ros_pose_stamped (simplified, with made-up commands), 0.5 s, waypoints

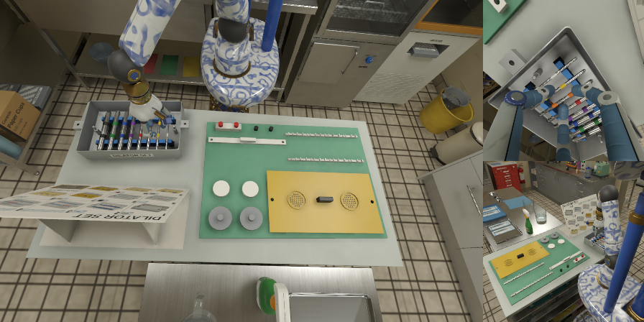R 409 -246 96, 1 -1 -100, 43 -90 1, 31, tips 0 -24 147, 20 12 147, -20 12 147. Base. Camera 811 1 732, -42 7 -91, -2 100 8
pose: {position: {x: 0.4091, y: -0.2465, z: 0.0965}, orientation: {x: 0.975, y: 0.221, z: 0.002, w: 0.005}}
gripper: {position: 0.0311}
thumb: {thumb_x: 0.0000, thumb_y: -0.0238, thumb_z: 0.1466}
index: {index_x: 0.0202, index_y: 0.0116, index_z: 0.1468}
middle: {middle_x: -0.0204, middle_y: 0.0116, middle_z: 0.1465}
base: {forward: 0.0000, left: 0.0000, turn_left: 0.000}

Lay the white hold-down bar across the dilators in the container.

pose: {position: {x: 0.4222, y: -0.0974, z: 0.0969}, orientation: {x: 0.873, y: 0.489, z: 0.002, w: 0.003}}
gripper: {position: 0.0319}
index: {index_x: 0.0210, index_y: 0.0120, index_z: 0.1470}
middle: {middle_x: -0.0211, middle_y: 0.0118, middle_z: 0.1467}
base: {forward: 0.0001, left: 0.0001, turn_left: 0.000}
